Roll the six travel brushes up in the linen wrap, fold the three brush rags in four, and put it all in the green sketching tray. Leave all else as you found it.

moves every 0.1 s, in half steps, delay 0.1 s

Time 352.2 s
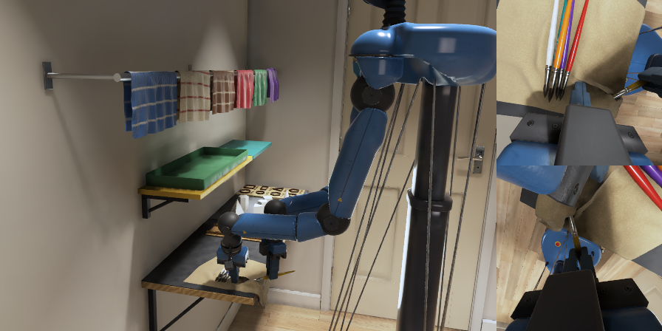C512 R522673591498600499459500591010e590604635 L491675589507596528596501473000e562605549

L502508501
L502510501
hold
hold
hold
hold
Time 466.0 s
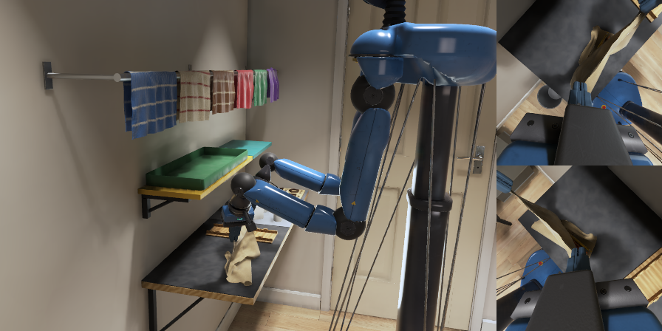C512 R498638637461585466434500575002e598606649 L489637588486589543595501531001e572607545

R506480500495510507500 L505478498509490503500
R506480500495510507500 L504478499509490505500
R506480500495512507500 L504478499511490506500
R508480501495512507500 L504478499511488504500
R508478501495512507500 L505480498511488504500
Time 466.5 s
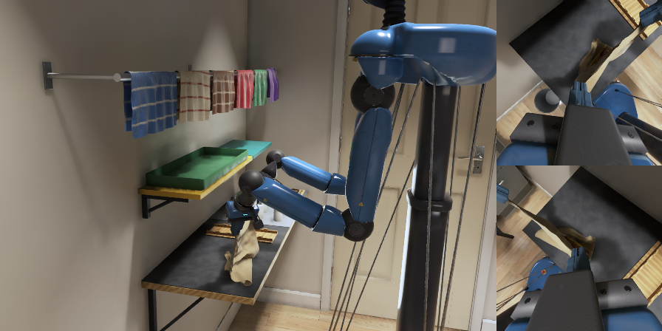C512 R500632637452581466442500582002e604607648 L490631588478584550592501540001e578607544

R508480501495514507500 L505478498513488507500
R508480501495514507500 L507478498513486507500
R508482501495512509500 L507480498511488506500
R506484500497510508500 L505484498509490505500
R504488499499508504500 L503486499507492505500
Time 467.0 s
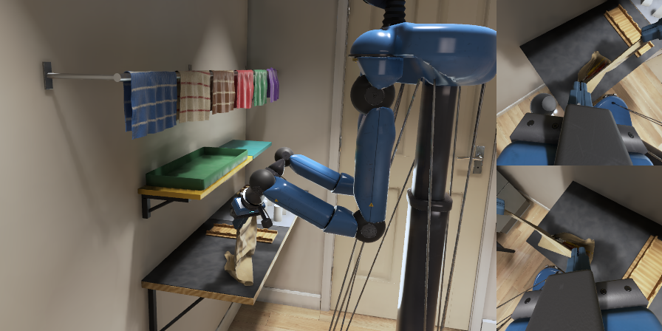C512 R502626637442575469453500588002e612607647 L492625587466576556586500551001e587607542

hold
L500498500
hold
hold
hold
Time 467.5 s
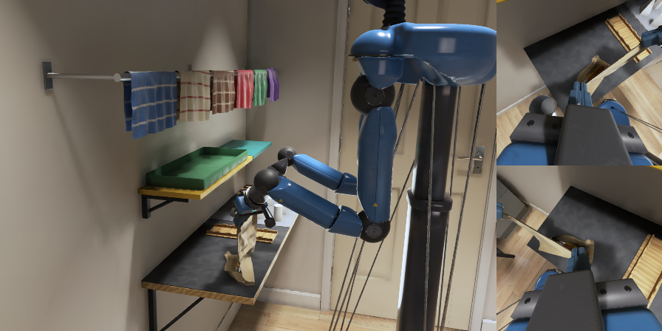C512 R503625637440575470456500590002e613607647 L492623587464574557584500554001e588607542

hold
hold
hold
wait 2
R511502500 L509504499498500499500
R522504497501498496500 L518508498497502497500
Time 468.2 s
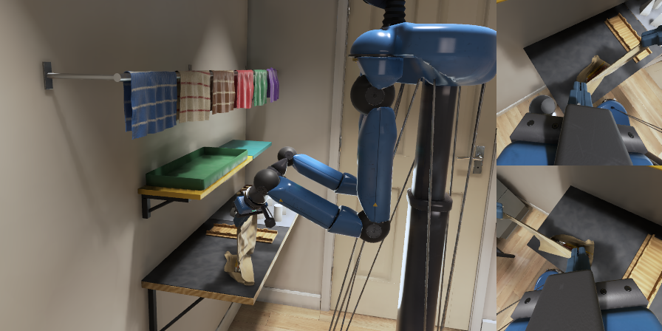C512 R503625637440575470456500590002e614607647 L493623587464574556584500554001e589607542

R529506496502496494500 L527510497495502496500
R534506495504496495500 L531510496493502495500
R536508494504496495500 L531512496493504495500
R536510494503496492500 L532514494493504495500
R534512495503496492500 L532516494493504495500
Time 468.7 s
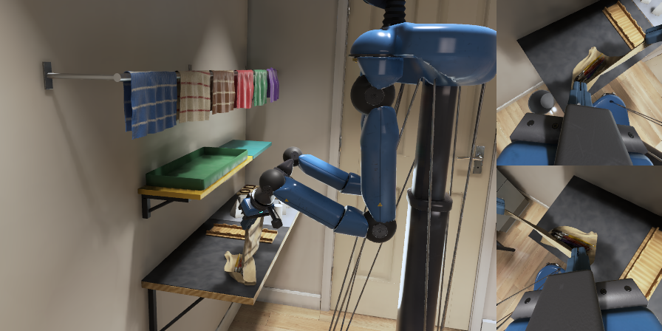C512 R511627636444578471453500588002e619606646 L499626586468578554586500552001e593606541

R532512494505496493500 L529516496495504496500
R530512494504496495500 L529518496495504496500
R530516494502496494500 L527518495494504498500
R528520493504496495500 L527520495492504497500
R526522492504496495500 L527522495493504495500
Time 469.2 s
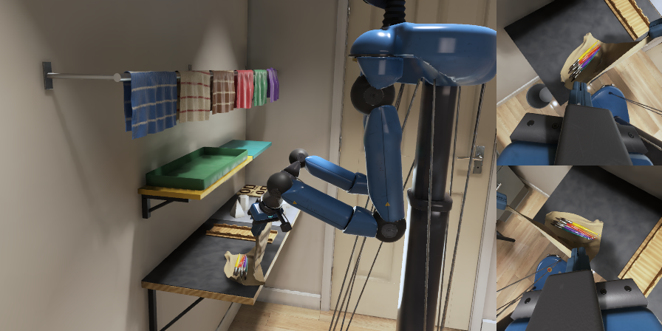C512 R520631634450582471450500586002e625605646 L508631585472582550588500548001e599605539

R524524494504496495500 L525524494495504496500
R524528494503496492500 L524526494494506498500
R524528494503494492500 L523528495494506498500
R523528495504494495500 L525528496495504496500
R523528495504496495500 L522528497495504496500
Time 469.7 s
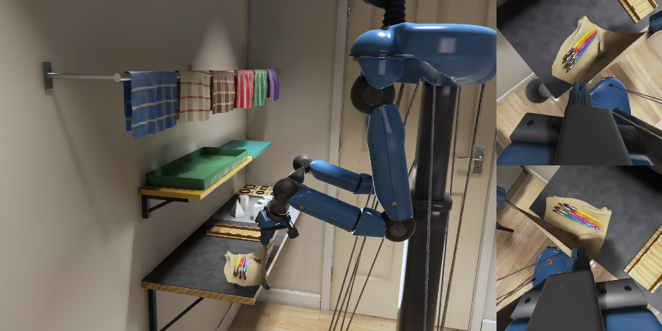C512 R526638632457585472446500584002e630604647 L515638584477586546590500544001e604604537

R520528497504496495500 L520526497494504498500
R518528496503496497500 L518526496494504498500
R517528495501496496500 L518528496494506498500
R517528495502494494500 L518528496494506498500
R517528495504494495500 L518528498496504499500
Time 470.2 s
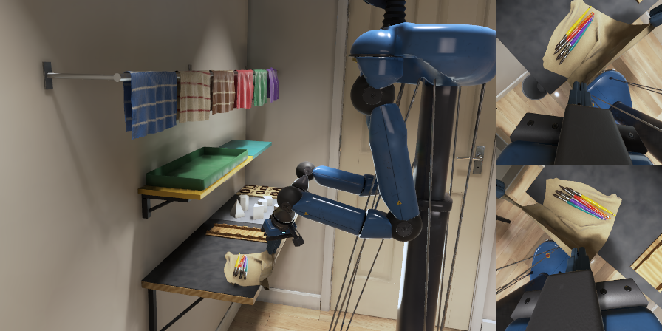C512 R532646631461588473442500582002e634603647 L521646583481588543592500540001e608603535

R517528495503494497500 L518530498496506499500
R516528497503494497500 L516528497496506499500
R515530499503496497500 L513528498496504499500
R511530498503496497500 L513530498496504499500
R509530499501496496500 L509530499496504499500
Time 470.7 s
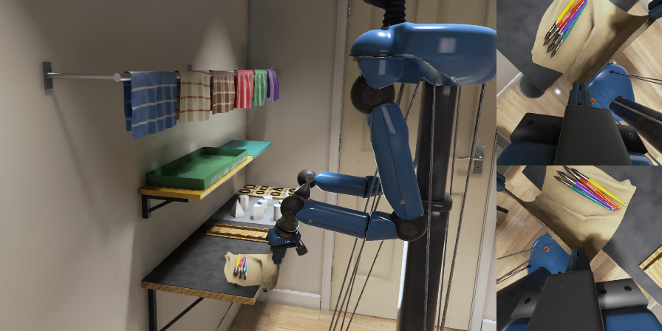C512 R536654630466590473438500578002e636603648 L525654582485590540594500535001e610602534

R504530499501498496500 L506530500496502499500
R502530501 L502530501496500499500
R502532501503500499500 L502532501
R501536503503500499500 L501534503498500499500
R501536503501500496500 L501536503496500499500
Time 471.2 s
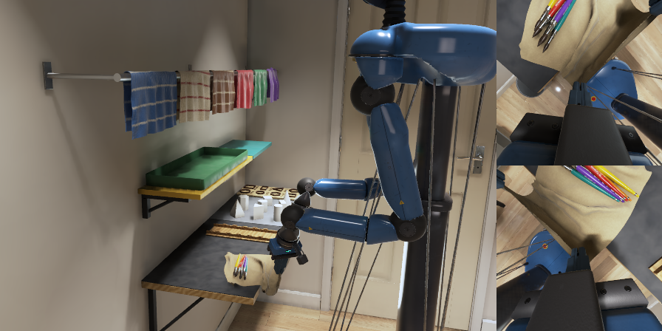C512 R538663630469591474437500577002e636603649 L527663582486592538594500534001e609602533

R499534502 L499534502
R499532502503500499500 L499532502498500499500
R500526500 L499526502
R502518501 L500518500
R502508501 L503510499
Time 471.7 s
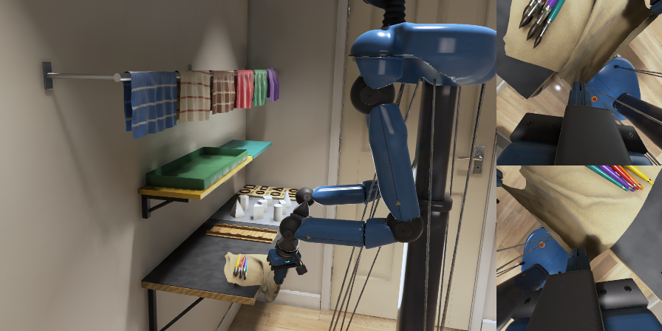C512 R538673631471592476437500577002e634603649 L526672583487593536594500534001e607603533

R500502500
R500500500 L500500500
hold
hold
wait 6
L500500500498500499510
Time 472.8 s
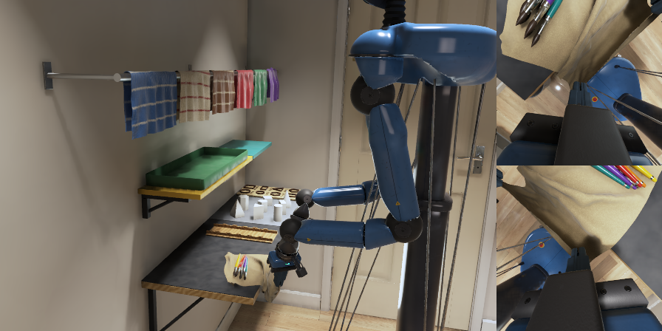C512 R538674631470592476437500577002e633604649 L527674583487593536594500534001e607603533

L500498500498500499519
hold
L500500500500502500529
L500500500
L500496500
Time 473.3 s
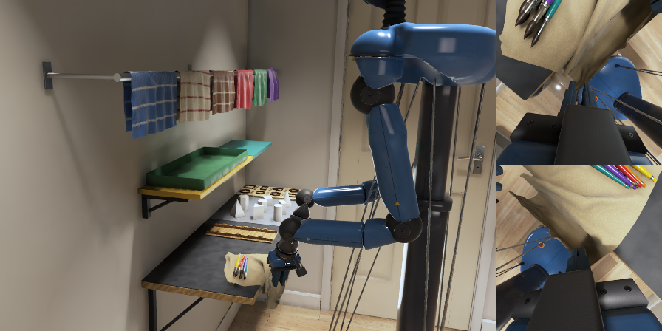C512 R538674631470592476437500577002e633604649 L527674583488593535594500533022e607603533

L495480496502496501500
L487464493502492501500
L480456491504490501500
L474456491506488502500
L469470493506486502500
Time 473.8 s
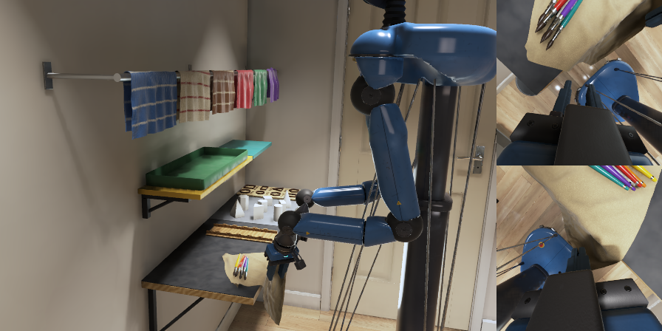C512 R538674631470592476437500577002e633604649 L523666581485592536592500539030e607603534

L463486495504484501500
L458494498504484501500
L453494500503482503500
L451496501503482503500
L448496503503482503500
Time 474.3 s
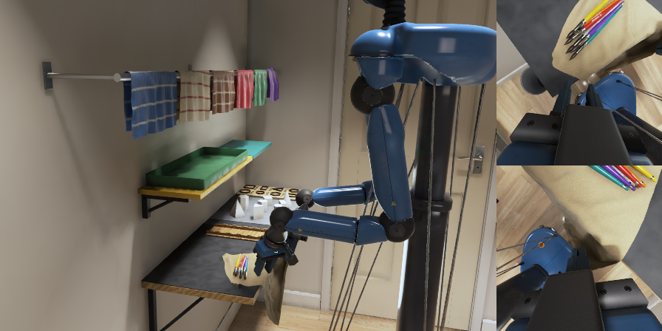C512 R538674631470592476437500577002e633604649 L512662580477590537585500553030e603604537

L447496505503482503500
L449498507503484503500
L450502510503484503500
L449508512503482503500
L451512512503482503500
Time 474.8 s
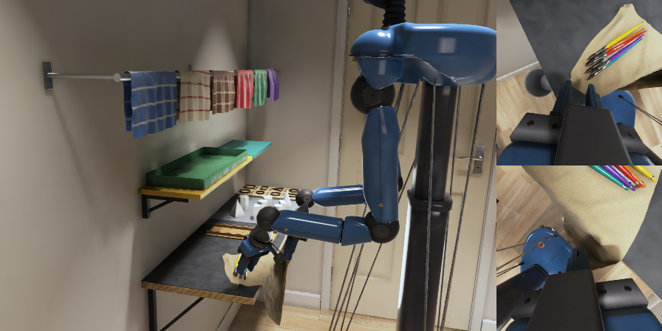C512 R538674631470592476437500577002e633604649 L497662582469588535575500566030e594606540

L452514510503484503497
L459512509501486503500
L469510508502488501500
L483506505
hold
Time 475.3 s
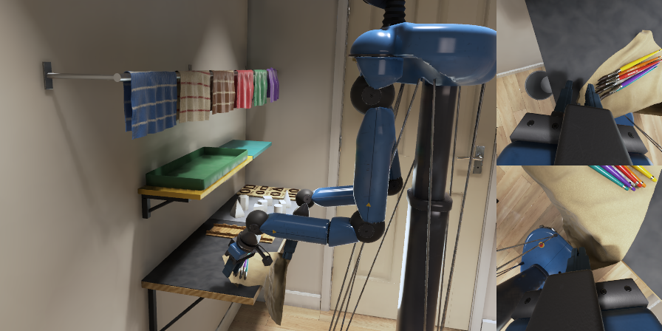C512 R538674631470592476437500577002e633604649 L486666585463587533565500576027e585607542

hold
hold
hold
hold
hold
hold
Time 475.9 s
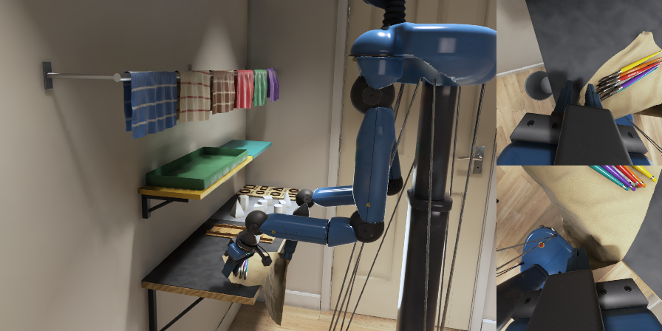C512 R538674631470592476437500577002e633604649 L486666585462587533565500576027e584607542

hold
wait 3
L506508496
L511514493499500502500
L513518492
L511518493
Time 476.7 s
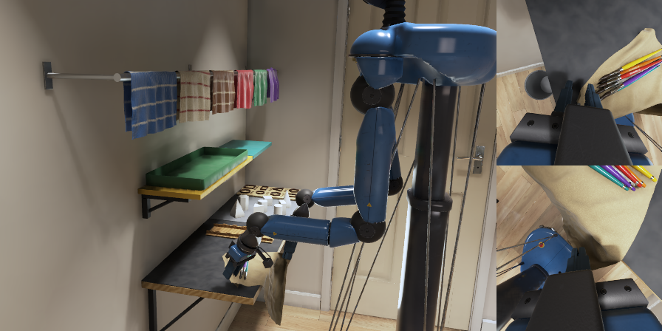C512 R538674631470592476437500577002e633604649 L487668584462587532565500576027e586607542

L506518496
L503516499
L500514500
L498512499
L500510500
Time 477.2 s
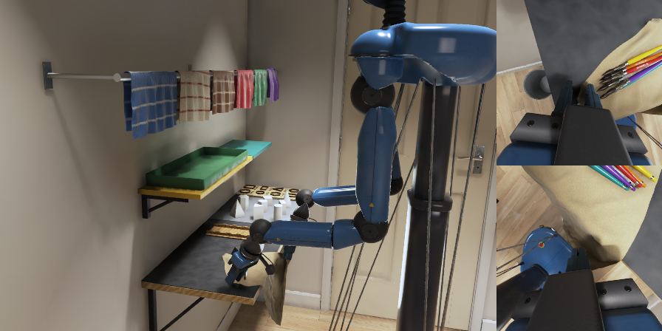C512 R538674631470592476437500577002e633604649 L489672583462587532565500576027e587607542

L502508501
L500504500
hold
hold
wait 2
L500500500
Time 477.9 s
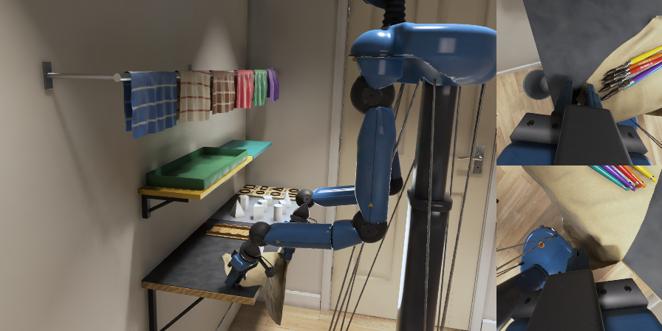C512 R538674631470592476437500577002e633604649 L489674583462587532565500576027e586607542

hold
L500502500500500500496
L501502503
L503500503500500500491
L503500503
L503502503500500500496
L504502506
L504502506500500500495
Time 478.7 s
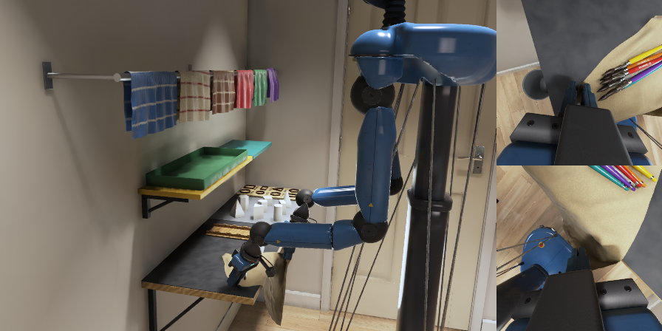C512 R538674631470592476437500577002e633604649 L489674584462586533565500576014e586607542

L505502504
L503502503498500499497
L502502505
L502502505
L505502504
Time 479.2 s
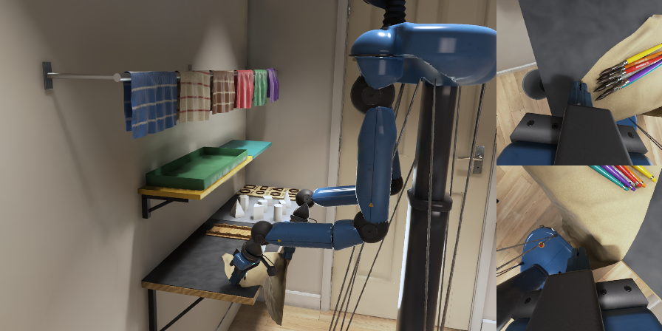C512 R538674631470592476437500577002e633604649 L490674585462587532565501576002e587607541

L505502504
hold
hold
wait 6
L502502501501500498506
hold
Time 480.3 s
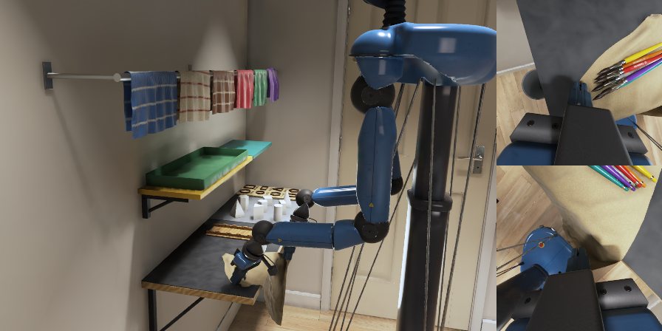C512 R538674631470592476437500577002e633604649 L491674586462587532565501576002e587607541

hold
hold
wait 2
L500502500500500500495
hold
hold
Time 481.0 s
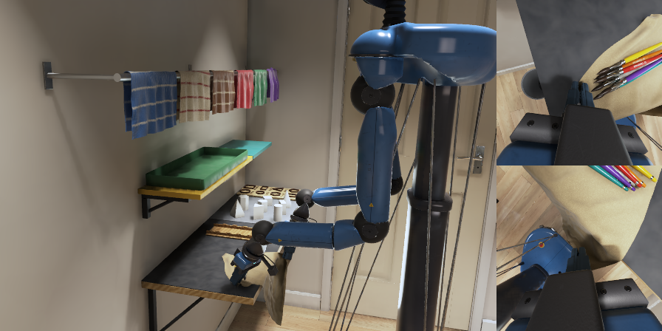C512 R538674631470592476437500577002e633604649 L491674586462587532565501576006e587607541

hold
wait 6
L498498499
L496494501
L491490501502502501500
L489490500
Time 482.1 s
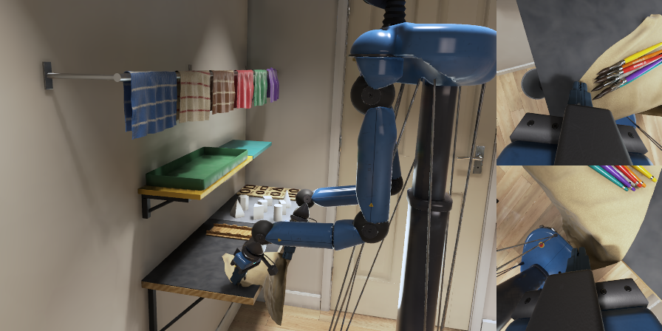C512 R538674631470592476437500577002e633604649 L491674586462587532565500576002e587607541

L489490500500504500500
L487490500500506500500
L483492500500506500500
L478494503500508500500
L477494505500510500500
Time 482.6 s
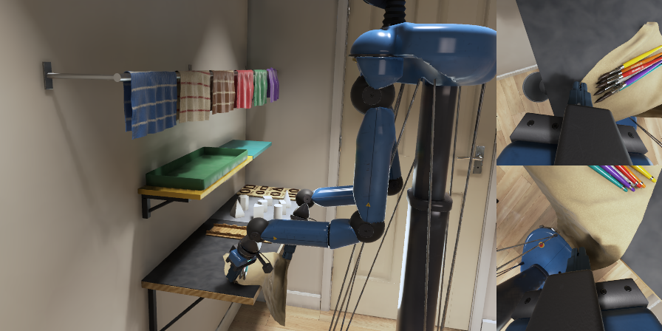C512 R538674631470592476437500577002e633604649 L487671586463586534568500573002e584607542

L479496505500508500500
L479496505500508500500
L481496506500508500500
L481498506500508500500
L481498506500508500500
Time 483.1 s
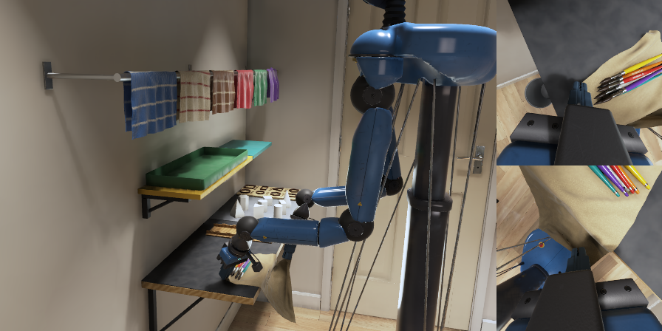C512 R538674631470592476437500577002e633604649 L481670587466586537574500567002e577607544

L481498506500508500500
L481498506500508500500
L481498506500508500500
L482500508500508500500
L482500508500506500500
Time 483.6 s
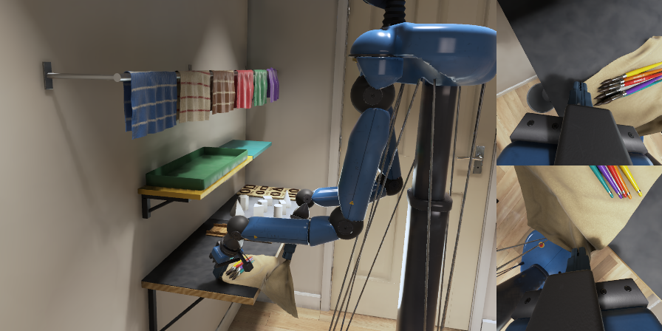C512 R538674631470592476437500577002e633604649 L476670589469586540579500561002e570606546

L480500508500506500500
L480502508500508500500
L481504510500508500500
L481502510500506500500
L484502509500504500500
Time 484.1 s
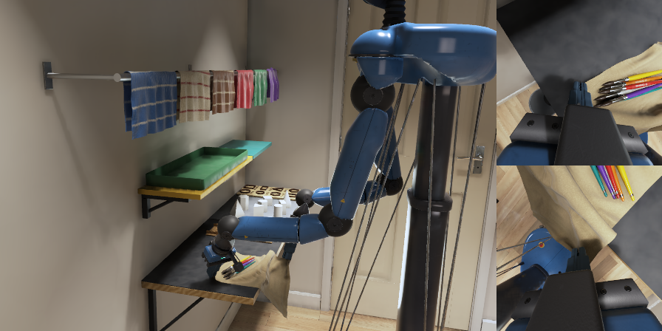C512 R538674631470592476437500577002e633604649 L470671592473586542583500555002e563605548

L487502508500504500500
L489502507499504502500
hold
hold
hold
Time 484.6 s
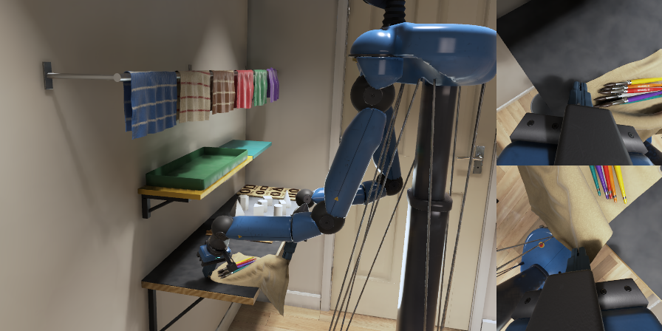C512 R538674631470592476437500577002e633604649 L467671594473586543585500552002e558604549

hold
hold
hold
hold
hold
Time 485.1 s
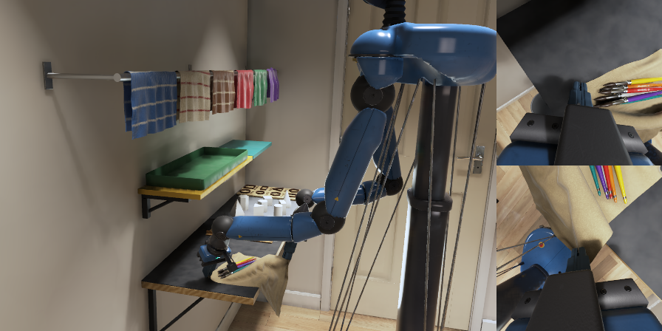C512 R538674631470592476437500577002e633604649 L467671594473586543585500552002e558604549

hold
R500500500500500500510
R500500500501500498508
R500500500501500498518
hold
R500498500500500500518
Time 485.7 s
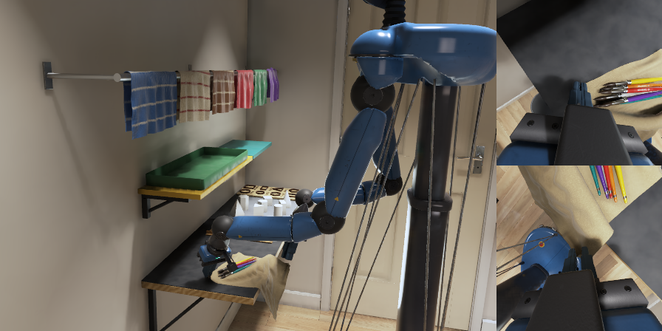C512 R538674631471593476437500577012e633604649 L467671594473586543585500552002e558604549

hold
R500494500500500500521
R499480502499502502500
R501462503499504502500
R501450503497506503500
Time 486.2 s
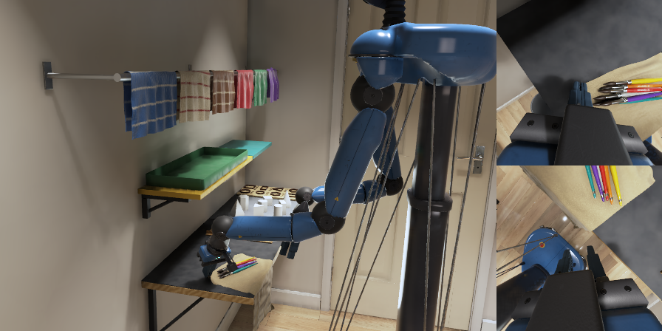C512 R538671631470592476437500578031e634603649 L467671594473586543585500552002e558604549

R497450503496508505500
R488462504497508503500
R476476506497506503500
R461484509499506504500
R448488513499508504500
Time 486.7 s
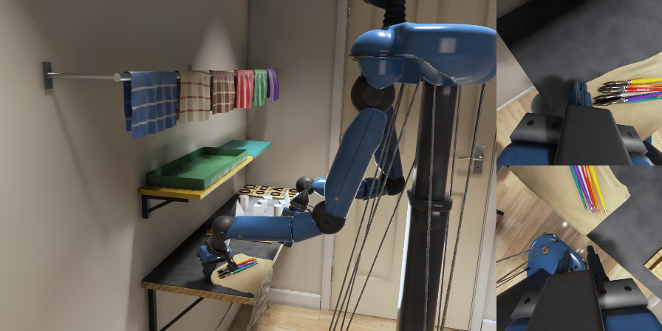C512 R534660632466591476443500582031e635603648 L467671594473586543585500552002e558604549

R440490515496508505500
R435490515496506505500
R437492516499506504500
R440496515499506504500
R442500513499506504500
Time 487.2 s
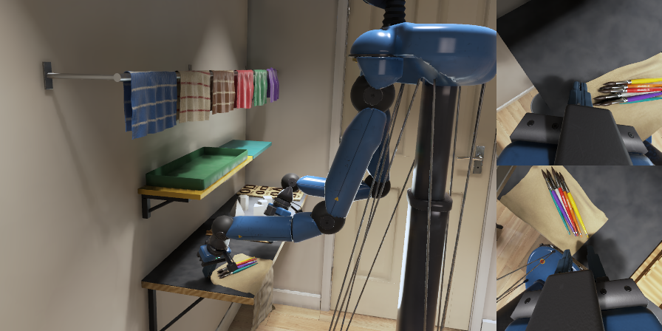C512 R517658636460589476448500586031e621606647 L467671594473586543585500552002e558604549

R443504511499508502500
R443508510499508502500
R442512509499506502497
R440514508499506502497
R442516507499506502497
